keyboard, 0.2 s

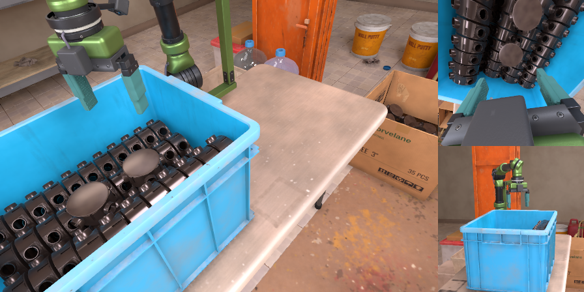R -211 247 381, 0 100 0, -97 0 23, 94. Camera 613, -7 70 71, 99 10 0

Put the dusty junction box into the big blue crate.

esc
